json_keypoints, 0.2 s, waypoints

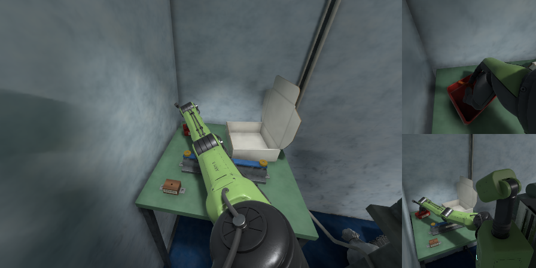R 573 -718 32, 41 -5 -91, -17 -98 -3, 3, tips 18 34 106, 18 58 108, 6 45 63, -10 43 56. Base. Head -58 34. Camera 97 -75 519, 44 -70 -56, -85 -53 0
{"arm": {"points": [523.5, -712.5, 141.4, 575.2, -706.9, 32.7, 571.2, -729.6, 32.1], "thumb": [17.7, 33.7, 106.2], "index": [18.3, 58.1, 108.0], "middle": [6.2, 45.3, 62.9], "ring": [-10.2, 43.3, 55.6]}, "base": [0.0, 0.0, 0.000], "head": [-1.014, 0.600]}

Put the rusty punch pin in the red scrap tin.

{"arm": {"points": [523.6, -712.2, 118.4, 574.2, -707.5, 9.2, 571.1, -727.6, 8.8], "thumb": [17.6, 37.4, 104.5], "index": [19.2, 53.4, 105.4], "middle": [6.2, 45.4, 62.9], "ring": [-10.2, 43.3, 55.5]}, "head": [-1.013, 0.600]}
